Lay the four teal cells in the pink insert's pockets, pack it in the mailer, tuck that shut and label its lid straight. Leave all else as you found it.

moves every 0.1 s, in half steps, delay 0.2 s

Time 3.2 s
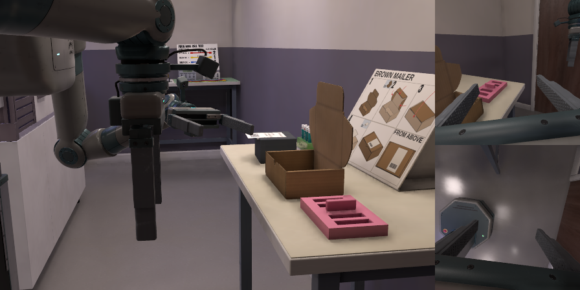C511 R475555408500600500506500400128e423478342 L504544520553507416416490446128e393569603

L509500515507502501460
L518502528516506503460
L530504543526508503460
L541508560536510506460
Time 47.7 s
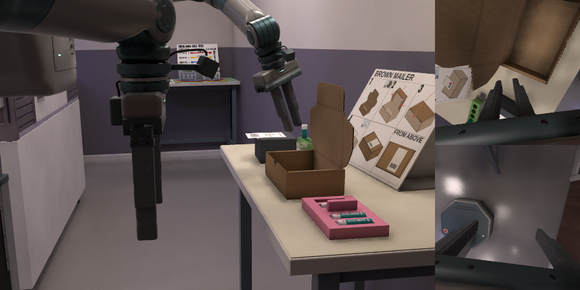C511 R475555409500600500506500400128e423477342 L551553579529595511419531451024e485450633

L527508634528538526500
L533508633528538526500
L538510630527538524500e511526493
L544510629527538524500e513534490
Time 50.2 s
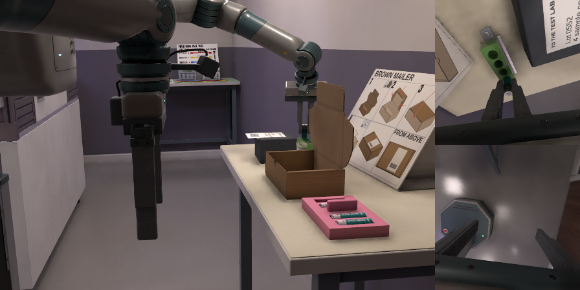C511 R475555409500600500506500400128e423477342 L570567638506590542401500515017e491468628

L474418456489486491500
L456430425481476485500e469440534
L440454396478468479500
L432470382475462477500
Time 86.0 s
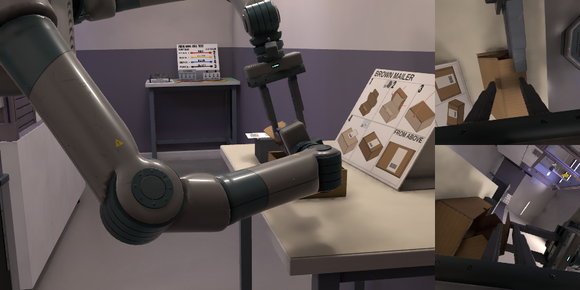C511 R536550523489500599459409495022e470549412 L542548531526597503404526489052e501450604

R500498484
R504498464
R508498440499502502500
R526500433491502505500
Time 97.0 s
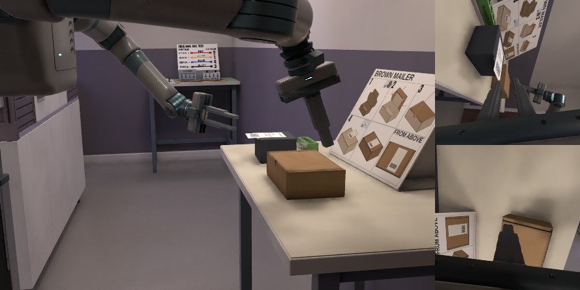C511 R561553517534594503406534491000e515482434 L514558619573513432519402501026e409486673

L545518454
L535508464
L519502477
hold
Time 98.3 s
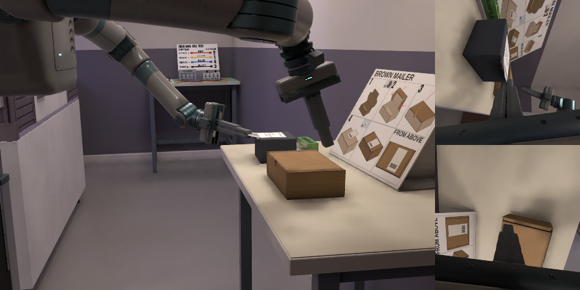C511 R561553517534594503406534491000e515482434 L523564610573513433519402501000e416494671

L487476497
L478454495
L473434486
L473416467
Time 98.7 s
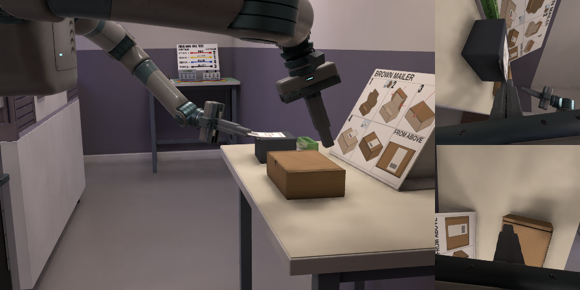C511 R561553518534594503406534491000e515482434 L522561610573513433519402501000e414492671

L487422437
L508440403500498500500
L526466377
L536482361e548558483
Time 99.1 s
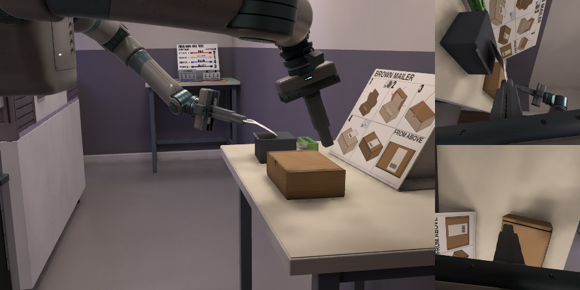C511 R561553517534594503406534491000e515482434 L520550603573514434519402501000e410486673

L541492355500498500500e553578476
L543494354e556596466
L539498361500498500500e547610458
L532498376e540608455
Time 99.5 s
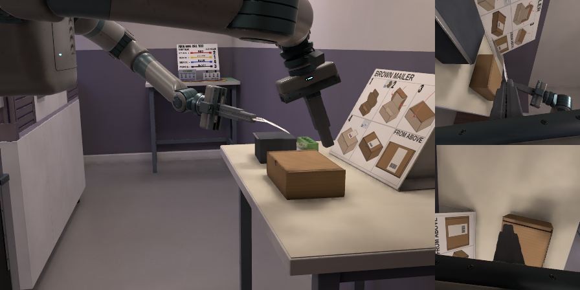C511 R561553517534594503406534491000e515482434 L527548579575513435519402502000e417496670

L528498391e546586457
L527498395500498500500e569556461
L533500385
L537504373
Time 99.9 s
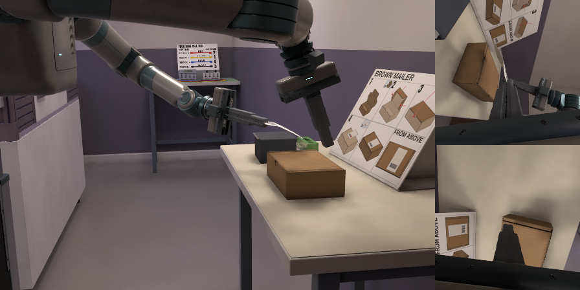C511 R561553518534594503406534491000e515482434 L532548563575513435519402502000e424510664

L541508368502498501500
L538508376
L532508392503498500500e615506439
L524506414503498500500e600496448
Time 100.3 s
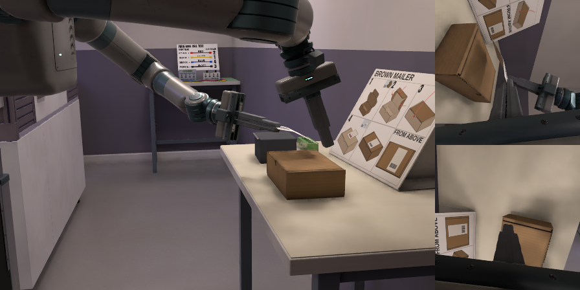C511 R561553517534594503406534491000e515482434 L539549543576513436519402503000e442514656

L515502437e580488459
L510502459e554490472
hold
L502498488
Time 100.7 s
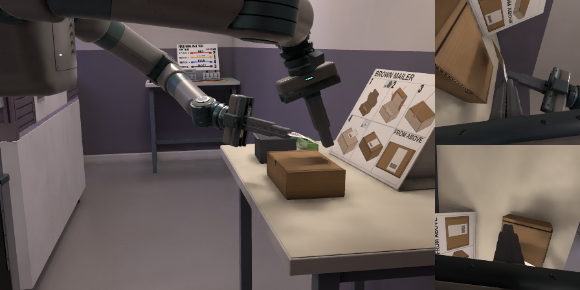C511 R561553517534594503406534491000e515482434 L542550534576513436519402502000e455514649

hold
hold
hold
R498500506 L497504497
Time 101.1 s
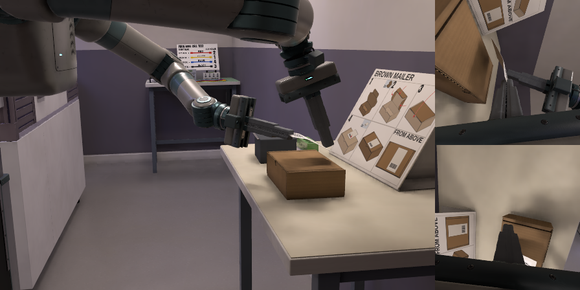C511 R561553517534594503406534491000e515482434 L542550533576513436519402502000e456513648

R499502517 L495514496
R501506540 L491530495
R505510561 L489542494
R507516586501498498500 L487548494
R508524597 L487546497
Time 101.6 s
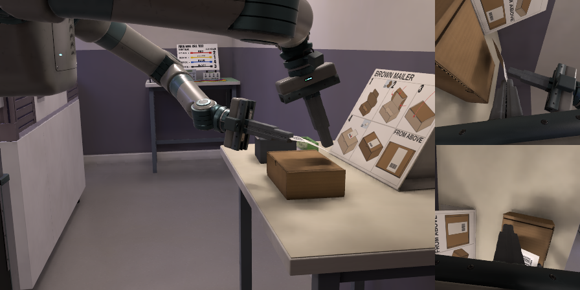C511 R562554522534594503406534491000e515483439 L542554533576513436519402502000e456515648

R507540586 L487540497
R505554561 L490530497
R502556533 L493520496
R500548513
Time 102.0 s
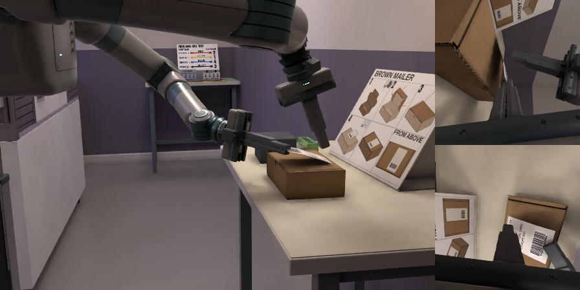C511 R563560536534594503406534490000e515486452 L540560533576513436519402502000e454520646

R499534502
R498526499
hold
hold
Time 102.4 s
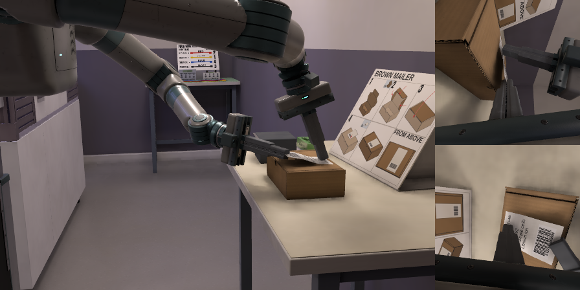C511 R563566537534594504407534490000e514490455 L540562532576513436519402502000e453521646

hold
L497498497500500500513
hold
hold
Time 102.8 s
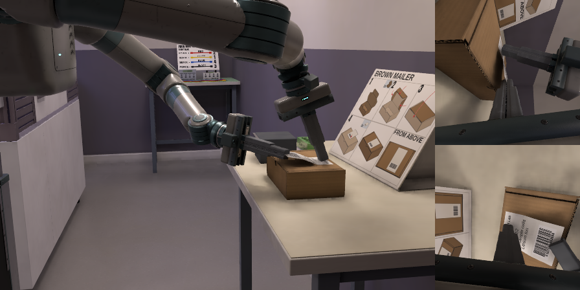C511 R563566537534594504407535490000e514490455 L540562532576513436519402502002e453521646

hold
L497498500
L491496505
L480494515
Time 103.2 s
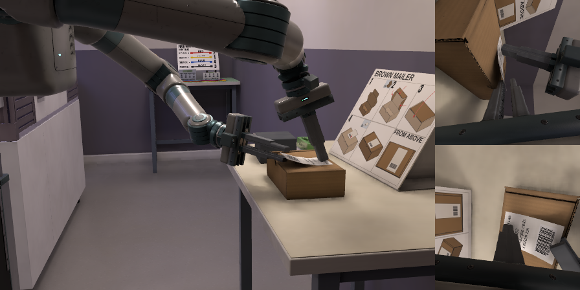C511 R563566537534594503407535490000e514491455 L540562532576513436519402502013e453521646

L458490525500508500500
R496506499 L442484533500516500500
R494498498 L434480534500526500500
R487490497 L434480526500532500527
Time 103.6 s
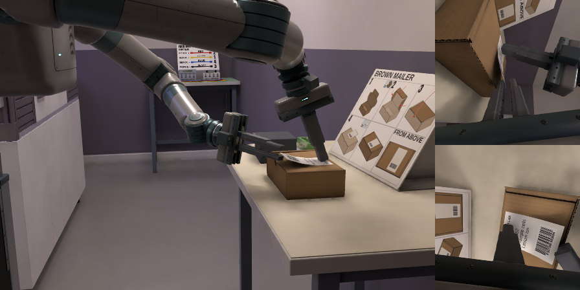C511 R563566537535594503407535490000e514491455 L534560536573513433519402501013e449519649

R467482496 L446486518500530500500
R447478492 L460490511500524500500
R442488491 L473494504
R449506492
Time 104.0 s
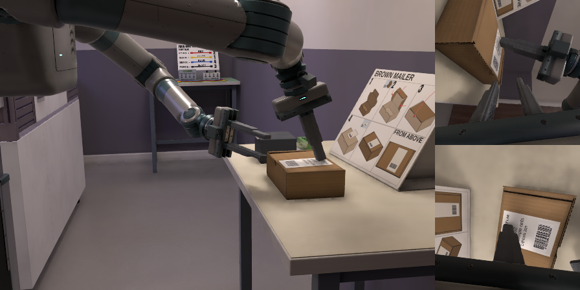C511 R560565537534594504407535490000e514490453 L526558539564513424519402499040e441516656

R464520494 L493498496
R480524496
R490516497
hold
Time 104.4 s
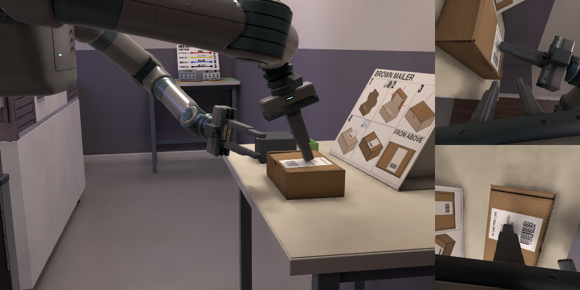C511 R554567536535594504407535490000e514491451 L525558540561513422519402499040e440515656

R491498498
R484490497
R465480495
R447476492
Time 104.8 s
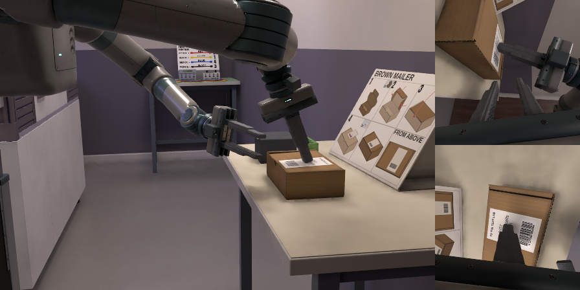C511 R553567536534594504407535490000e514491451 L525558540561513422519402499040e440515656

R442486491
R449506492
R465522495
R480526496
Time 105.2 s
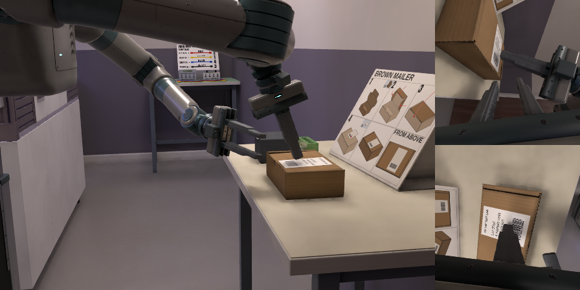C511 R546565536535594504407535490000e514491449 L525558540561513422519402499040e440515656

hold
R494510498
hold
hold
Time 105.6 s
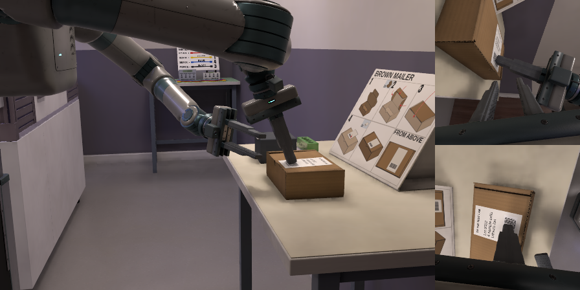C511 R544567535535594504407535490000e514492449 L525558540561513422519402499040e440515656

R494496498 L497496503503500500520
R494482498 L497494510
R493454489 L495492525
R495424478 L494488536500500500500
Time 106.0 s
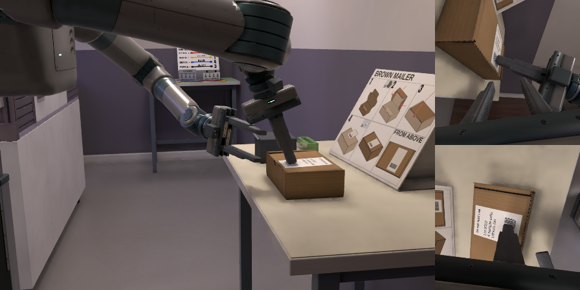C511 R543567535534594504407535490000e514492449 L525558540561514422519402498060e439515657

R490402453 L492484553
R484392428500500500540 L490482562
R483398414499500502540 L491484565
R485408415499500502540 L491484558
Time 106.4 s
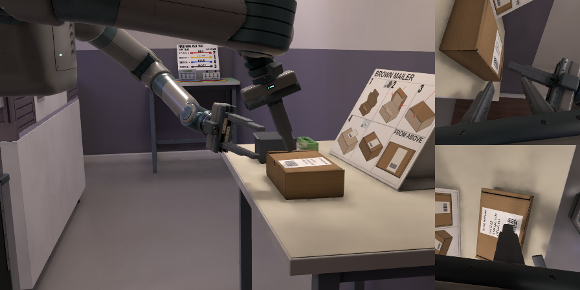C511 R542553529535594504407535490021e515485443 L524556549561514422519402498060e437509660

R486428432499500502524 L493488546
R488450451 L495490532
R493470471 L496494517
hold
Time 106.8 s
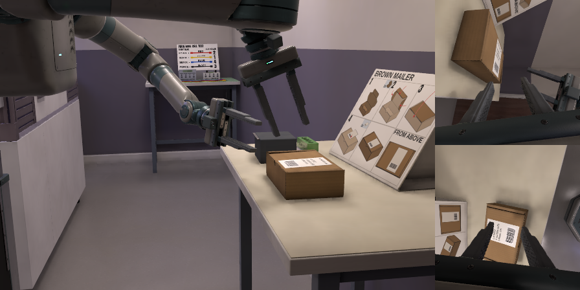C511 R540542519534594504407534490060e515478432 L523555556561514422519402498060e434502664

hold
hold
hold
hold
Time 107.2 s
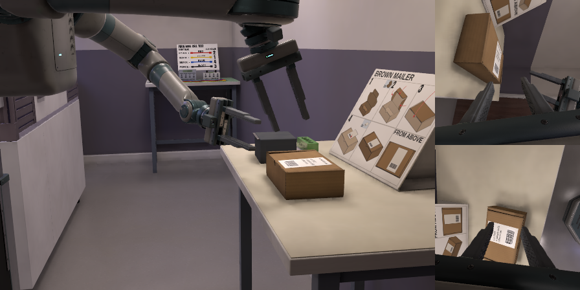C511 R540541518534594503407534490060e515477430 L523554557561514422519402498060e434501664

hold
hold
hold
hold
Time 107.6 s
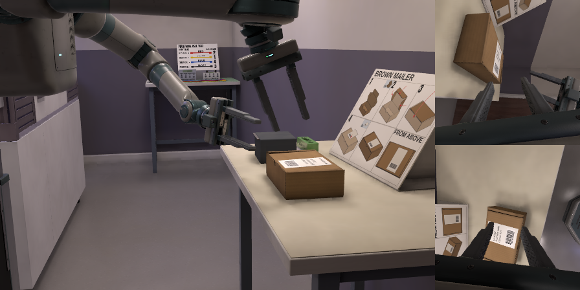C511 R540541517534594503407534490060e515476430 L523554557561514422519402498060e434501664

hold
hold
hold
hold
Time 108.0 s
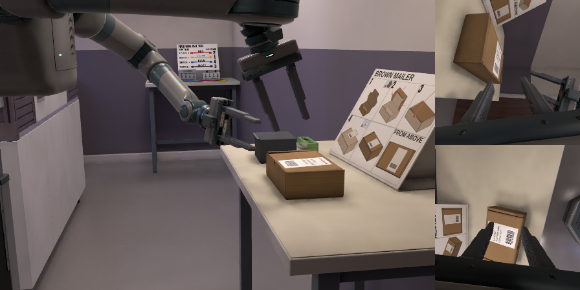C511 R540541517534594503407534490060e515476430 L523554557561514422519402498060e434501664

done
